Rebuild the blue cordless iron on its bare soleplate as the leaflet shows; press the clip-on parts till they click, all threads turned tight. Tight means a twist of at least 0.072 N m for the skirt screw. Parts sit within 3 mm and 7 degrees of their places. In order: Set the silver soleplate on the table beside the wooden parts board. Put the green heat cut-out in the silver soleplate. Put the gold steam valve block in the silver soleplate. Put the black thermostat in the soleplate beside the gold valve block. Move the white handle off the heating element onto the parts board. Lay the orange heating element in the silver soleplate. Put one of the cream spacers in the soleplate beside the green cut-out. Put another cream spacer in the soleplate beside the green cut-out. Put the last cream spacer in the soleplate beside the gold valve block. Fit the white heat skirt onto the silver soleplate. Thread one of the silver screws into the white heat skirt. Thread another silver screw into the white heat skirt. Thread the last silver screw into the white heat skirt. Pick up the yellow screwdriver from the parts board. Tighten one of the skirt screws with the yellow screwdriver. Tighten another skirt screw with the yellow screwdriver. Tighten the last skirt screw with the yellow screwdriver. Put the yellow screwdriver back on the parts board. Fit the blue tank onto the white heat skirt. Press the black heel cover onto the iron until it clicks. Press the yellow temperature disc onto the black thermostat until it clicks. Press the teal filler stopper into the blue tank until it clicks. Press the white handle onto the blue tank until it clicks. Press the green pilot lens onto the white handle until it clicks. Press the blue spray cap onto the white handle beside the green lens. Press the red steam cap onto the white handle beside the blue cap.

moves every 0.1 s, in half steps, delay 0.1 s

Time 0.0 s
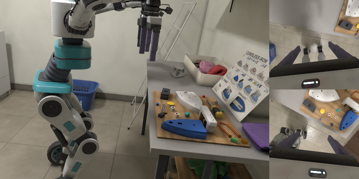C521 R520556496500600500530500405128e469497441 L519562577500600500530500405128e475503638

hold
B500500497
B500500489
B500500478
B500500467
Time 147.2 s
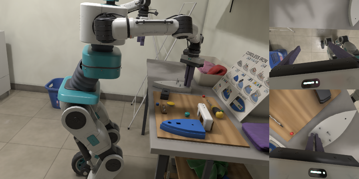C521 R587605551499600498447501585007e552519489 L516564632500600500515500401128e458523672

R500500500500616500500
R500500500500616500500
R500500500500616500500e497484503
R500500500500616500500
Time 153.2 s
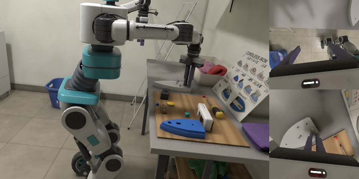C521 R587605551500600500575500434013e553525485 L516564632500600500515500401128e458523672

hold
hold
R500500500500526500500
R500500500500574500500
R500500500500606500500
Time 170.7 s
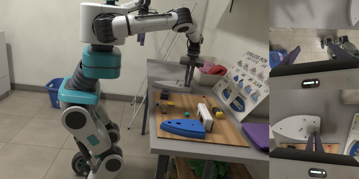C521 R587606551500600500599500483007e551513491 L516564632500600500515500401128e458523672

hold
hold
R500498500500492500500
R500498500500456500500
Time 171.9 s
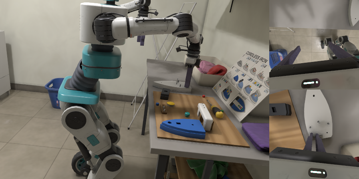C521 R587606551500600500538500592013e552517488 L516564632500600500515500401128e458523672

R500500500500394500500
R500500500500394500500
R500500500500394500500
R500500500500394500500
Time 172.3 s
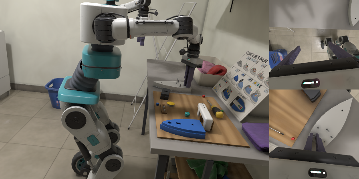C521 R587606551500600500459500591013e552520487 L516564632500600500515500401128e458523672

R500500500500394500500e502504501
R500500500500394500500
R502500501500394500500
R500500500500394500500
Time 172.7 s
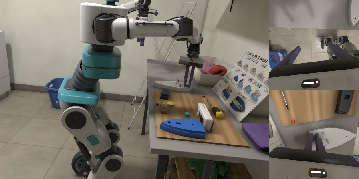C521 R587606551501600500403501524013e553521486 L516564632500600500515500401128e458523672

R500500500499400502500
R500500500499438502500
hold
R500500500500498500500
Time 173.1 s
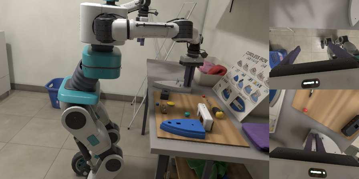C521 R587606551500600500406500467013e553523486 L516564632500600500515500401128e458523672

hold
R500500500500500500487
hold
hold
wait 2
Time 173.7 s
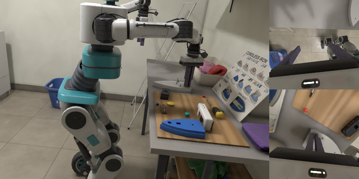C521 R587606551500600500406500467007e553523486 L516564632500600500515500401128e458523672

hold
R500500500500508500500
R500500500500544500500
R500500500500584500500
R500500500501602498500
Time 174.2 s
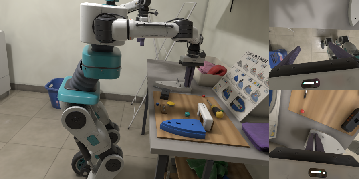C521 R587606551500600499401500489007e553523486 L516564632500600500515500401128e458523672

R500500500501604498500e500488503
R500500500500604500500
R500500500500604500500
R500500500500606500500
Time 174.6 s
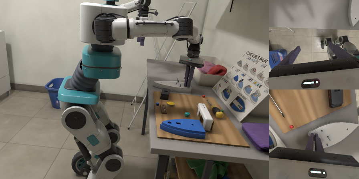C521 R587606551500600500417500555007e553521487 L516564632500600500515500401128e458523672

R500500500500606500500
R500500500500604500500
R500500500500604500500e498486506
R500500500500606500500
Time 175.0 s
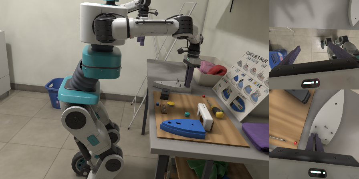C521 R587606551500600500481500598007e552519487 L516564632500600500515500401128e458523672

R500500500500606500500
R500500500500606500500
R500500500500606500500
R500500500500604500500
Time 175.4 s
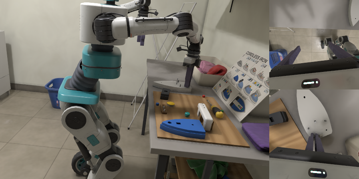C521 R587606551500600500566500575007e552517488 L516564632500600500515500401128e458523672

R500500500500604500500
R500500500500606500500
R500500500500600500500
R501500498500562500500e497488507
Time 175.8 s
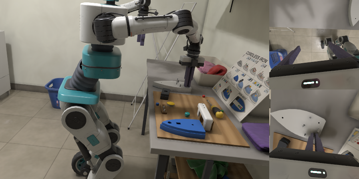C521 R587606551500600500600500507007e551514489 L516564632500600500515500401128e458523672

R500500500
hold
hold
R500500500500500500511
hold
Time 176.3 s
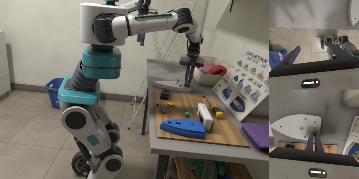C521 R587606551500600500599500489007e551513490 L516564632500600500515500401128e458523672

hold
hold
hold
hold
R498472493500492500500
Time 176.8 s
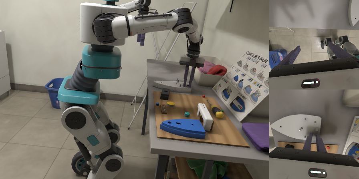C521 R587606551500600500599500489018e551513490 L516564632500600500515500401128e458523672

R491446485500478500500
R483448471500458500503
R474470459499440502500
R474486453499432502500
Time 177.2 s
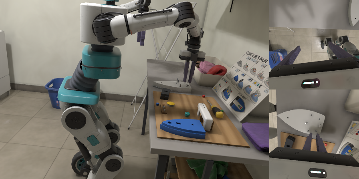C521 R584597546500600500599500512018e550507484 L516564632500600500515500401128e458523672

R474496453500430500500
R472500455500430500500
R474500453499430502500
R472500452499430502500
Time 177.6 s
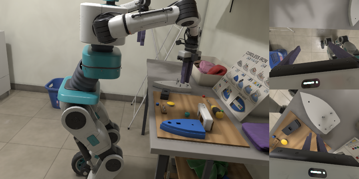C521 R578596536501600500579499561021e550505472 L516564632500600500515500401128e458523672

R472500452499430502500
R474500453500430500500
R474500453500430500500e489498450
R471500453499430502500e486496453
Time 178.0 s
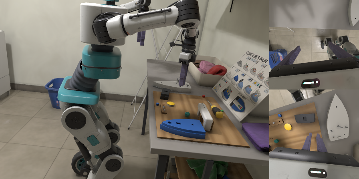C521 R572596526500600500536499593021e548505459 L516564632500600500515500401128e458523672

R471500453499430502500
R474500453499430502500
R474500453500430500500
R474500453500430500500
